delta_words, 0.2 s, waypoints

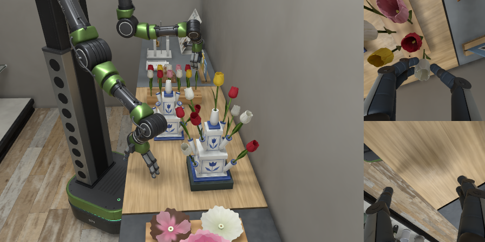R -146 783 814, -1 100 1, 85 1 -52, 126, tips 0 -75 146, 12 74 147, -12 74 147. L 102 667 1531, 1 100 -3, 43 2 90, 24, tips 0 20 145, 12 -19 147, -12 -23 147. Base. Camera 873, 1 57 82, 100 -2 0

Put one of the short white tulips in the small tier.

R right 0 L right 2 up 37 near 2 cw 1 close 15t500496499i500501499m500504499 B500500500
